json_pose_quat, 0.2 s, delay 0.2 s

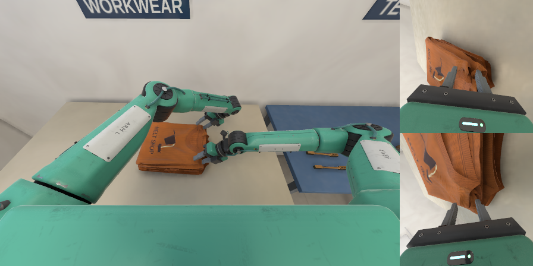R 410 -2 93, -1 70 -71, 1 -71 -70, 44. L 625 -11 96, 0 71 -71, 0 -71 -71, 45. Base. Head 0 53. Camera 129 -3 676, 60 0 -80, 0 -100 0
{"right": {"position": [0.410, -0.002, 0.093], "rotation": [0.381, -0.925, -0.005, 0.005], "gripper": 0.044}, "left": {"position": [0.625, -0.011, 0.096], "rotation": [0.383, -0.924, -0.002, 0.001], "gripper": 0.045}, "base": [0.000, 0.000, 0.000], "head": [0.000, 0.919]}

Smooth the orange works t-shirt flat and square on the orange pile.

{"right": {"position": [0.410, 0.010, 0.087], "rotation": [0.380, -0.925, -0.004, 0.006], "gripper": 0.045}, "left": {"position": [0.625, 0.002, 0.094]}, "head": [0.000, 0.918]}
